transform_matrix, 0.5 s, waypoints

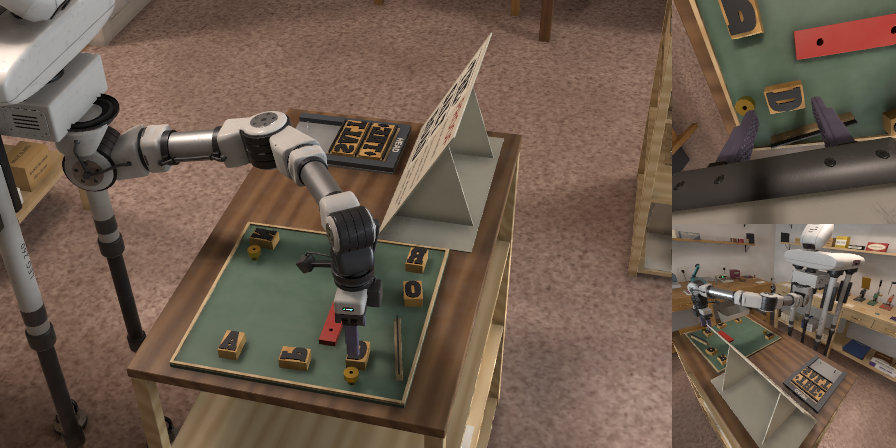R 829 -234 71, 1 -1 -100, -11 99 -1, 62. Base. Camera 1181 -1363 1226, -25 75 -61, 96 28 -5
matrix: -0.994 -0.109 0.006 0.829 -0.109 0.994 -0.008 -0.234 -0.005 -0.008 -1.000 0.071; gripper: 0.062
base: 0.000 0.000 0.000

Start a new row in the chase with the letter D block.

matrix: -0.997 -0.082 0.006 0.831 -0.082 0.997 -0.008 -0.233 -0.005 -0.008 -1.000 0.051; gripper: 0.056
